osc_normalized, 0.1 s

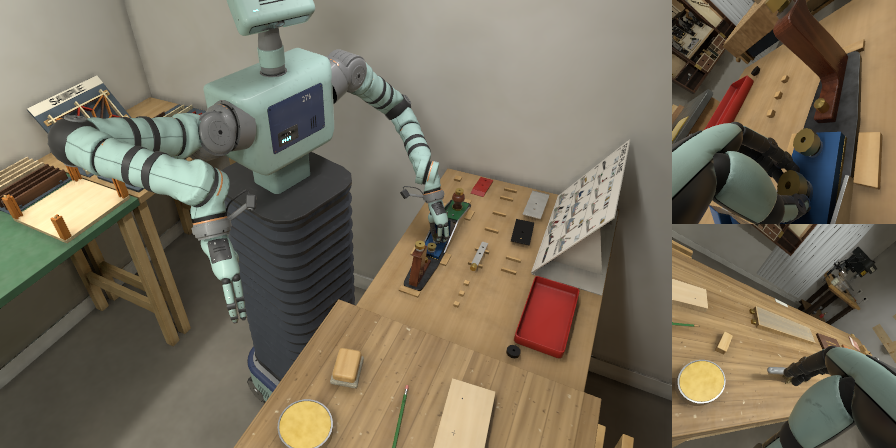R 396 -464 421, 0 0 -100, 87 -50 0, 81, tips 13 -10 103, 18 89 104, 3 90 105. L 345 277 43, 0 1 -100, -92 39 0, 18, tips 13 -23 104, 20 -53 106, 4 -54 105. Base. Camera 972 -768 1081, -55 54 -63, 72 69 -5

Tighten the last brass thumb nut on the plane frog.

[0.003, -0.003, -0.002, 0.000, 0.000, 0.000, -1.00, 0.000, 0.000, 0.000, 0.000, 0.000, 0.000, 0.000, 0.000, 0.000, 0.004, -0.002, -0.002, 0.004, 0.000, 0.013, 0.88, -0.003, 0.045, 0.006, 0.007, -0.028, 0.006, 0.006, -0.019, 0.006, 0.000, 0.000, 0.000]
